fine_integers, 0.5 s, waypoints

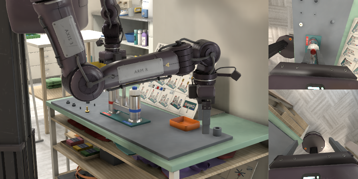R 477 -36 178, 0 0 -100, 0 -100 0, 110. L 160 564 169, 0 0 -100, 77 63 0, 19. Base. Camera 335 -1282 608, -5 97 -25, 100 4 -2
47721,-3592,17768,31391,4,-33,11000,15967,56417,16904,-13468,-28373,-77,1891,0,0,0

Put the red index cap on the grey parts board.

47659,-3637,17800,31407,3,-15,11000,15228,61502,16769,-13436,-28386,7,902,6,-4,-10
